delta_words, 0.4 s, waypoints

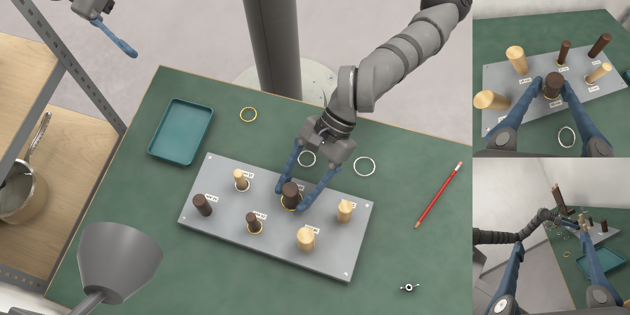R -305 812 673, 85 7 -53, -52 28 -81, 124. L -33 984 348, -51 67 -54, -70 4 71, 41. Camera 1036, -14 90 40, 99 15 0

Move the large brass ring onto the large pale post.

L left 2 down 22 away 2 tipaway 0 close 1
